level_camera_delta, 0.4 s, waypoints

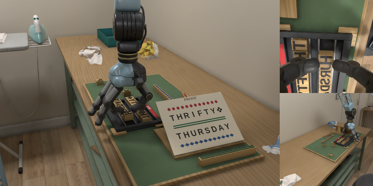R -38 429 793, -2 100 -1, -93 -2 -36, 22, tips 0 -24 158, 30 103 172, 0 21 160, -30 112 168. Camera 484, 0 41 91, 100 -1 0

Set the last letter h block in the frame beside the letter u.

R499510501500500500485t500503499i500501499m500496499r500500500
